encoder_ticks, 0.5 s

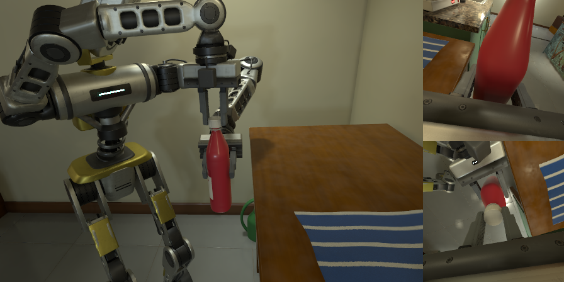R joints 125 -14 -114 50 -44 91 111, 459 98 249, 0 0 -100, 82 57 0, 29. L joints 93 61 -118 127 -26 -22 -72, 468 91 122, 68 -69 -26, -71 -70 -1, 52. Torso joints 380. Camera 892 -247 433, -73 56 -39, 63 77 -7
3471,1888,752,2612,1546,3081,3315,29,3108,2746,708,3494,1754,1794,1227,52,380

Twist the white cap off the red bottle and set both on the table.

3434,1907,831,2617,1465,3106,2657,23,3109,2747,708,3494,1755,1795,1229,46,380
